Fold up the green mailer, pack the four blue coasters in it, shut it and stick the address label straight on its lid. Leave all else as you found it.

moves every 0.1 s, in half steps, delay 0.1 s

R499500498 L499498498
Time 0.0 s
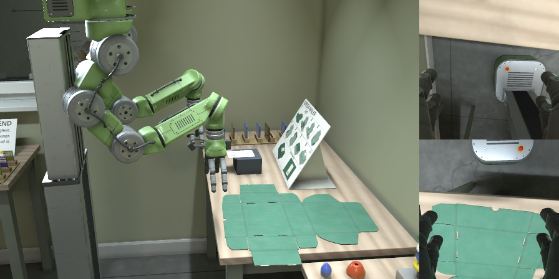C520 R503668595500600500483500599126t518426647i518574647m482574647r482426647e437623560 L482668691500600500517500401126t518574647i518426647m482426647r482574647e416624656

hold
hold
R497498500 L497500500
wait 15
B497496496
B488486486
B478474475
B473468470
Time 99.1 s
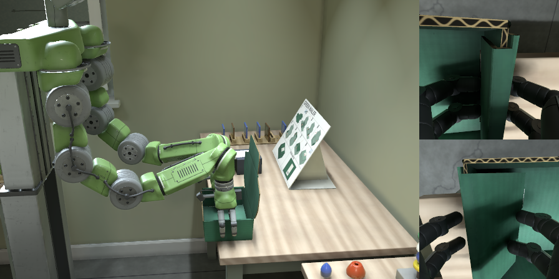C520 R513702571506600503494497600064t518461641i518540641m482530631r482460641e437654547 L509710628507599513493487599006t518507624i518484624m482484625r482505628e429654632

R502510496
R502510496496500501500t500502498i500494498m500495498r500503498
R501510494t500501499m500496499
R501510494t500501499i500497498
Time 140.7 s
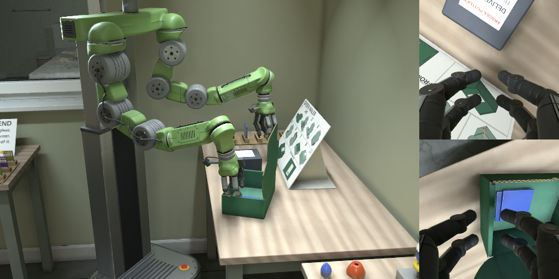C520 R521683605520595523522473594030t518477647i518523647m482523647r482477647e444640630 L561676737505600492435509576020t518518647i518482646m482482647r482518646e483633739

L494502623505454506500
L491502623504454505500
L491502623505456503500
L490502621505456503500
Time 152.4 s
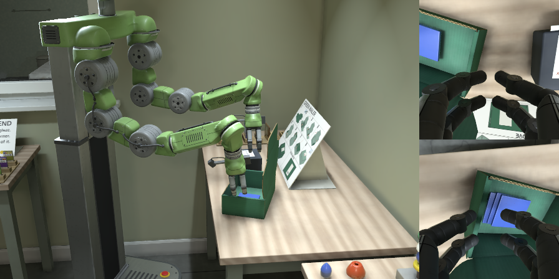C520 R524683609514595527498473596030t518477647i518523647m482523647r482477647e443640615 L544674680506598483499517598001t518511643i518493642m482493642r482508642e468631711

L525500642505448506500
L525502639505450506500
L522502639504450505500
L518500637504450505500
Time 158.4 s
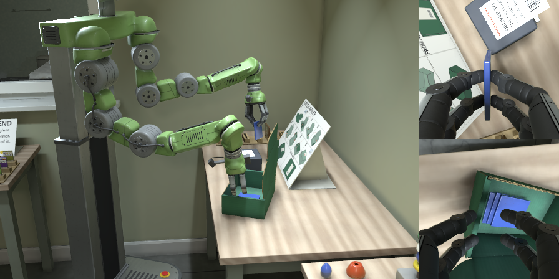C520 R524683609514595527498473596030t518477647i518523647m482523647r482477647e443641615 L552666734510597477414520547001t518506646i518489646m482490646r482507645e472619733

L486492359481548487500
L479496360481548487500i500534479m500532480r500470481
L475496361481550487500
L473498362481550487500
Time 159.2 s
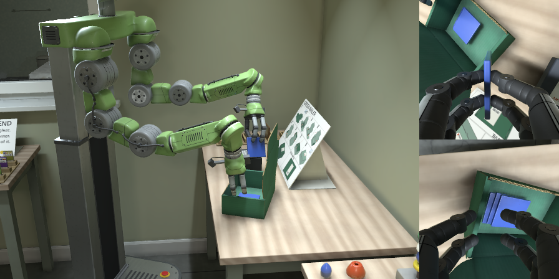C520 R524683609514595527498473596030t518477647i518523647m482523647r482477647e443640615 L543666674501586450470548582001t518506646i518489646m482490646r482507645e467625717

L475528371480552485500
L475540374480552485500
L477550380480552485500
L479556385479550486500t500476485r500471482
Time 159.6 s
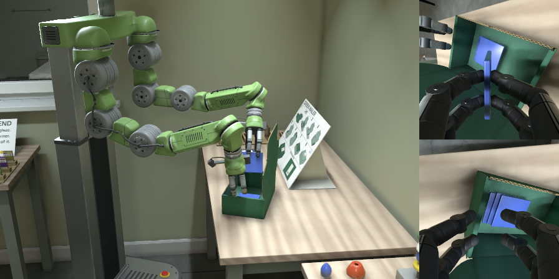C520 R524683609514595527498473596030t518477647i518523647m482523647r482477647e443640615 L539672651490581442501558581001t518506646i518489646m482490646r482507645e471628712

L482566411471534493500
L486574442464516501500
L489570470470504504500
L494554487481500502500
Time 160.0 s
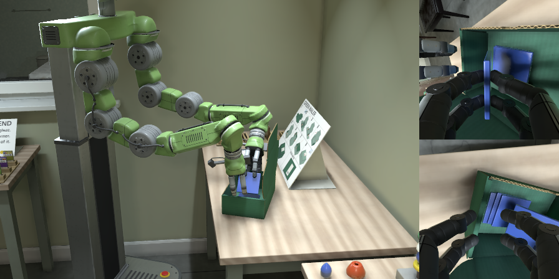C520 R524683609514595527498473596030t518477647i518523647m482523647r482477647e443640615 L536686634479569430519573566001t518506646i518489646m482490646r482507645e476634706

L496528495
L497510500497500500500
hold
hold
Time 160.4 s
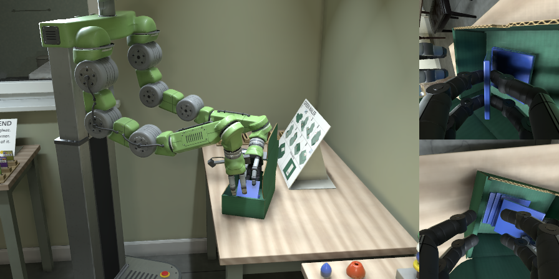C520 R524683609514595527498473596030t518477647i518523647m482523647r482477647e443640615 L535691633479565427518576562001t518506646i518489646m482490646r482507645e477637706

hold
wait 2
L498498504
hold
hold
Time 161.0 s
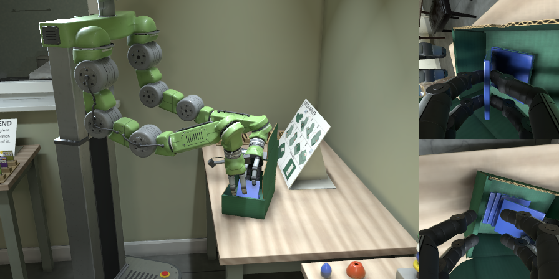C520 R524683609514595527498473596030t518477647i518523647m482523647r482477647e443640615 L535691633479565427518576562001t518506646i518489646m482490646r482507645e477637706

hold
L498502504502500499500t500487494i500519491m500517492r500485493e503488497
L499508506506500498500t500499500i500501500m500501500r500499500e503488497
L499510508512500496500t500501500i500499500m500499500r500501500e501492494
L499514508519500495500t500501500i500499500m500499500r500501500e499498493
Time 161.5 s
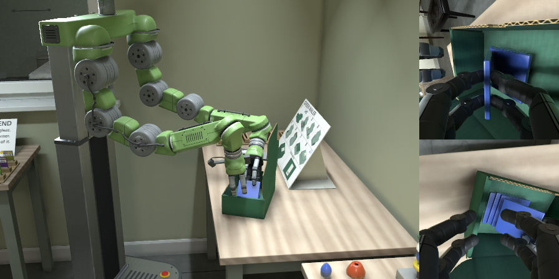C520 R524683609514595527498473596030t518477647i518523647m482523647r482477647e443640615 L536693634479567429519574564003t518508647i518488647m482489646r482509646e477636705

L501512507523500494500t500501499i500498499m500498499r500501499
L498516504527500491500t500502499i500498500m500498500r500501499
L497516500529500492500t500510499i500491500m500491500r500508499
L496516495534500491500t500518499i500486500m500484500r500516499
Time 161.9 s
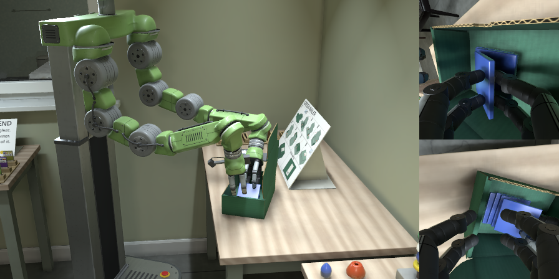C520 R524683609514595527498473596030t518477647i518523647m482523647r482477647e443640615 L536696636482577439522564574008t518510647i518486646m482487646r482511646e476635704

L497510493534500491500t500524498i500482500m500481500r500524499
L494506492532500489500t500522498r500523499
L495504497535500489500t500515499i500493500m500493500r500518499
L498502501537500488500t500502501r500511499
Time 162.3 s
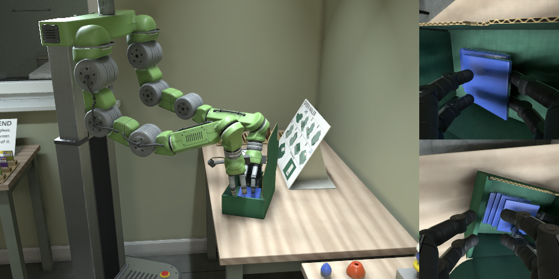C520 R524683609514595527498473596030t518477647i518523647m482523647r482477647e443640615 L536699635489591461526541587052t518537645i518469646m482469646r482536645e476632696

L501500504532500489500t500492501i500511498m500511498r500490499
L499500506528500490500t500480498i500525493m500525493r500470495
L498502507521500494500t500474494i500535487m500535487r500458489
L499498506515500496500t500478494i500524491m500524491r500467491
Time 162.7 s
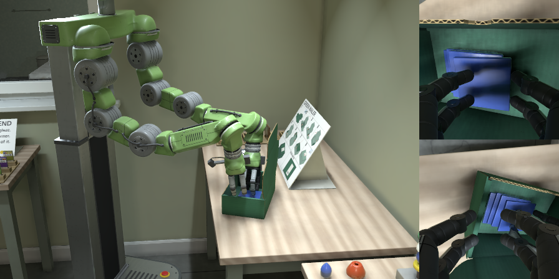C520 R524683609514595527498473596030t518477647i518523647m482523647r482477647e443640615 L536700636495598482528519594028t518527644i518483643m482483643r482525643e476630691

L499480508509500498500t500510503i500479506m500479506r500515505
L500462510
L499466508
hold
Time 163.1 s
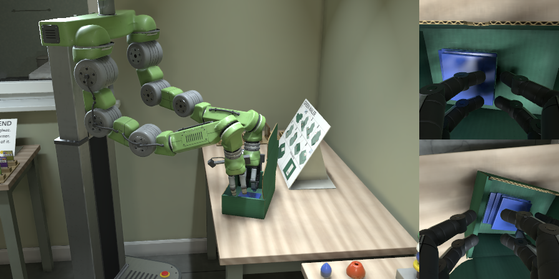C520 R524683609514595527498473596030t518477647i518523647m482523647r482477647e443640615 L537696637497599487528514595030t518526645i518480645m482479645r482522645e476628691

hold
hold
L499462521498500494500t500498500i500503500m500503500r500497500
L498424542496504485500t500493500i500508500m500508500r500493500
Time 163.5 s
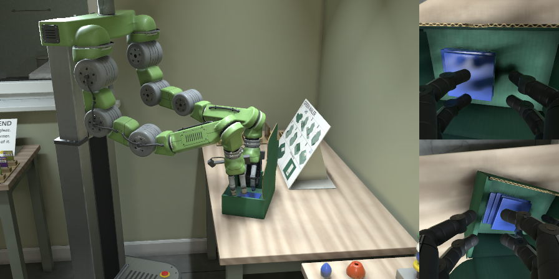C520 R524683609514595527498473596030t518477647i518523647m482523647r482477647e443640615 L536695638496599487528514595047t518532646i518468647m482468647r482532646e474627692

L504408559496528480500t500488500i500512500m500512500r500488500
R497490503497494497500t500503500i500497500m500497500r500503500 L512418562502556477500t500494500i500504500m500504500r500496500
R504464489487462490500t500504499i500495499m500495499r500505499 L523424564507580477500t500494498i500511497m500510497r500490497
R511436476474428480500t500512496i500484494m500484494r500517494 L530430566508592475500t500499500i500502500m500502500r500499500
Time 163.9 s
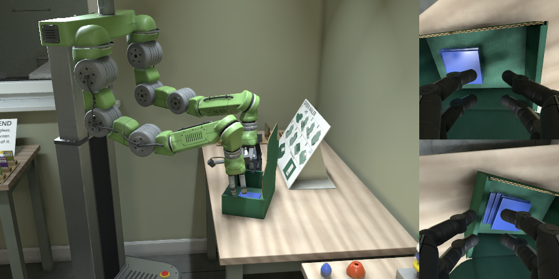C520 R524683609514595527496473596029t518477647i518522647m482522647r482477647e443640615 L538679647506599485547511588029t518522646i518477647m482477647r482523646e469627698

R515418467467410475500t500502499i500498499m500498499r500503499 L532432564510598474500t500497499i500505499m500505499r500496499
R512416467466406474500t500508498i500490497m500490497r500511497 L530432566510598474500t500489497i500515495m500515495r500485495
R510416468466406474500t500496502i500507503m500506503r500493503 L529430564510598474500t500500501i500500501m500500501r500500501
R513418469469408474500 L532434562511596476500t500499500i500503500m500503500r500498500
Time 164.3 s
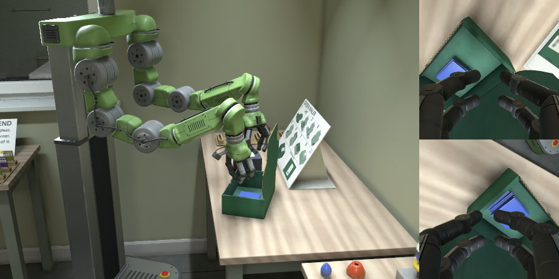C520 R527666602518597514435501576011t518486645i518512644m482513644r482488644e448635614 L546664662514597483594492532012t518515644i518487644m482487644r482514643e470627705

R526432469472422479500i500507503 L544444544509580480500t500504502i500492503m500493503r500506503
R546446471479442484500 L557458526506558485500
R570470472488468492500 L574478499504532492500t500501501
R582486475 L581488483
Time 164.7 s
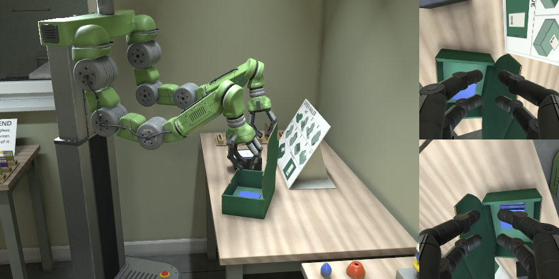C520 R534653595526596508409522534022t518482646i518519647m482518646r482481646e456630610 L556653670518596480596478481020t518519646i518482646m482482646r482518646e480622706

R557496485 L556496483
R520498496 L519496492
hold
hold
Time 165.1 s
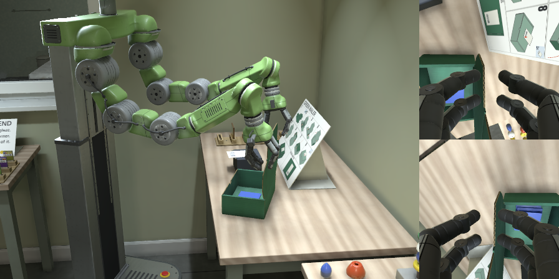C520 R545653592525596508408522532022t518481646i518519647m482518646r482481646e462627609 L566653667517596480595479479021t518519646i518481646m482482646r482518646e485619704

R494496502 L494498502
hold
L504504499
R502502499 L502504499
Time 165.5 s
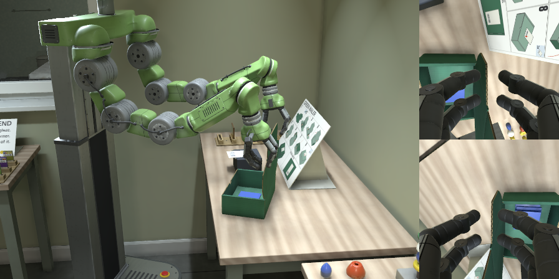C520 R544653593526596508408522532022t518481646i518519647m482518646r482481646e462627609 L565652667518596480595478479022t518519646i518481646m482482646r482518646e486619704

hold
L496498501
hold
hold
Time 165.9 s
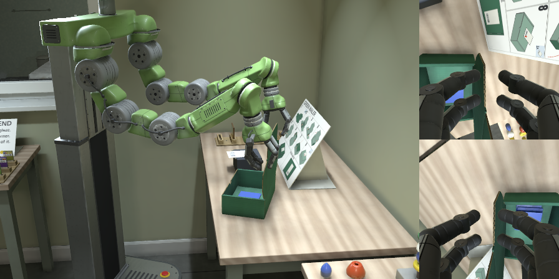C520 R544653592526596508408522532022t518481646i518519647m482518646r482481646e462627609 L566653667518596480595478479022t518519646i518481646m482482646r482518646e486620704

R498516504499500498500 L497516497499502498500
R499532506499498498500t500502500i500497500m500498500r500502500 L498532494t500498500i500502500m500502500r500499500
R498540507t500504500i500495500m500496500r500505500 L495540494t500495500i500505500m500504500r500496500
R498534507t500504500i500495500 L496534495
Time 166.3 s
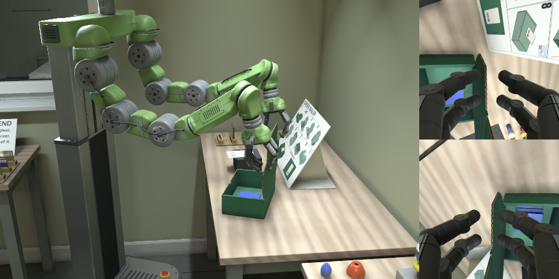C520 R544657593527596508408523531020t518482646i518518647m482518646r482482646e461631610 L565657666518596479595477478020t518518646i518482646m482482646r482518646e485623704

R498534507t500504500i500494500m500496500r500505500 L495534497t500495500i500505500m500504500
R497532505t500504500i500494500m500496500r500505500 L496532495t500496500i500505500m500504500r500496500
R498520504t500504500i500494500m500496500r500505500 L496520498t500496500i500505500m500504500
R497506503500504500500t500504500i500494500m500496500r500505500 L496506498498498501500t500496500i500505500m500504500r500496500
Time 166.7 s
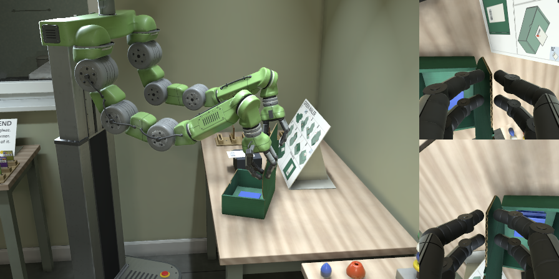C520 R544663594527596508408523531010t518487646i518512647m482514646r482487647e459634610 L565664665518596479595477478009t518512646i518487646m482486646r482514646e484626704

R489498506503524503500t500504500i500494500m500496500r500505500 L487498500498478504500t500496500i500505500m500504500r500496500e497506497
R480498511507546505500t500504500m500496500r500505500 L478498502498454507500t500496500i500505500m500504500r500496500
R476498515508558507500t500499500i500499499m500495500r500505500 L473498501498442510500t500501500i500505500m500499500r500496500
R475500517508562507500t500503498i500495497m500496498r500504498 L472500500496438511500i500501500r500496501
